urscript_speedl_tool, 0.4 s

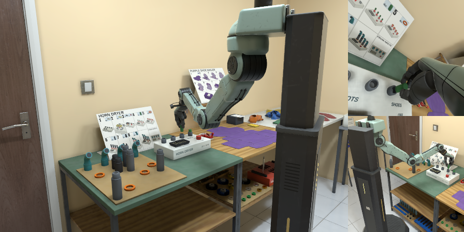R 46 426 1712, 18 98 6, -34 1 94, 12, tips 19 39 148, 31 72 150, 8 70 149, -14 52 68. Base. Camera 584, 0 21 98, 100 2 0

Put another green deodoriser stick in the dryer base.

speedl(in_tool([0.002, 0.001, 0.011, 0.00, 0.00, 0.00]), a=5)
rq_move(254)
set_thumb([0.000, -0.008, 0.002])
set_index([0.000, 0.006, 0.003])
set_middle([0.000, 0.003, 0.003])
set_ring([0.000, 0.000, 0.000])
set_base([0.000, 0.000, 0.000])
